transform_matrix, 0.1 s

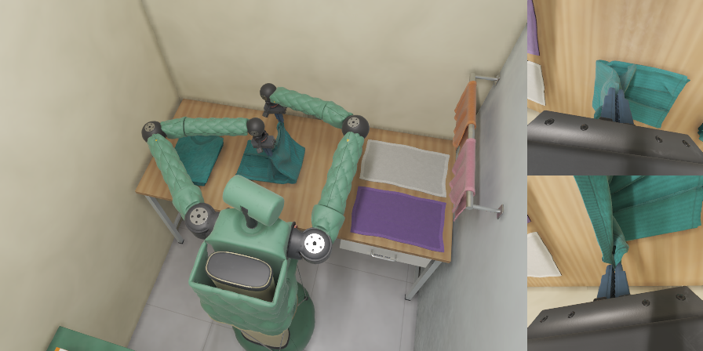R 806 95 1074, 0 -25 -97, 1 97 -25, 3. L 578 96 1074, 0 -25 -97, 1 97 -25, 3. Base. Camera -510 -339 2698, 49 22 -84, 27 -96 -10
right matrix: -1.000 0.010 -0.005 0.806 0.011 0.968 -0.251 0.095 0.002 -0.251 -0.968 1.074; gripper: 0.003
left matrix: -1.000 0.012 -0.004 0.578 0.012 0.968 -0.253 0.096 0.000 -0.253 -0.968 1.074; gripper: 0.003
base: 0.000 0.000 0.000

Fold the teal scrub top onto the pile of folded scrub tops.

right matrix: -1.000 0.006 0.000 0.806 0.006 0.956 -0.294 0.140 -0.001 -0.294 -0.956 1.052; gripper: 0.000
left matrix: -1.000 0.012 -0.006 0.579 0.013 0.957 -0.290 0.141 0.002 -0.290 -0.957 1.052; gripper: 0.002
